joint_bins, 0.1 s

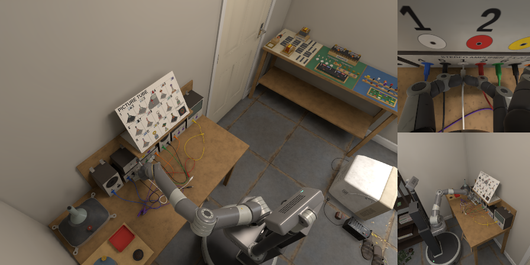R joints -67 60 -72 89 57 47 61, 774 236 45, 58 -2 -81, -4 -100 -1, 4, tips 0 -16 158, 30 126 156, 0 11 161, -30 127 155. Torso joints 532. Camera 117 593 1460, 33 -49 -81, -77 -63 7

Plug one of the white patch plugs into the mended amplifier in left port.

129 128 128 127 128 128 128 0 128 128 128 128 128 128 128 128 128 128 128 128 128
